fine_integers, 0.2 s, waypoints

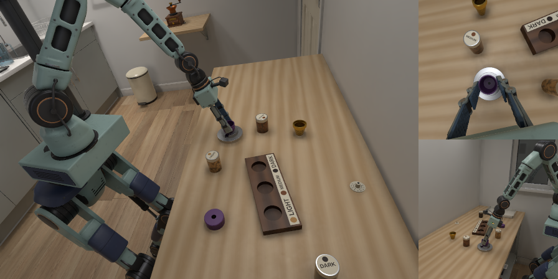R 413 330 63, 32 10 -94, 28 -96 -1, 46. Base. Camera 726 -415 630, -38 69 -61, 92 33 -20
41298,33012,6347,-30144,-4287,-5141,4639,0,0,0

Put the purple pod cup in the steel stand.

41503,33000,5752,-30141,-4292,-5140,6064,-12,19,0
